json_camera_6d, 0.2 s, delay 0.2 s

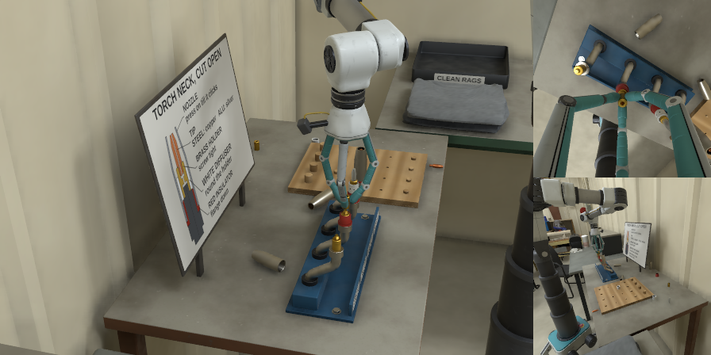R 152 42 1350, 4 86 51, 27 -50 82, 10, tips 0 -10 199, 10 6 199, -10 6 199. Base. Camera 869, -2 -88 -48
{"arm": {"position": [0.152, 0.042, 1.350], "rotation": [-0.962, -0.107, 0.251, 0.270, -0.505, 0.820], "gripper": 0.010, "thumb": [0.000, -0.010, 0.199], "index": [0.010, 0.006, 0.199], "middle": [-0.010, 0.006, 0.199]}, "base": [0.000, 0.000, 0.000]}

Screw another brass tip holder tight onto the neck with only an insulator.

{"arm": {"position": [0.152, 0.045, 1.354], "rotation": [-0.962, -0.099, 0.256, 0.271, -0.486, 0.831], "gripper": 0.000, "thumb": [0.000, 0.000, 0.196], "index": [-0.004, -0.001, 0.193], "middle": [0.005, -0.001, 0.193]}, "base": [0.000, 0.000, 0.000]}
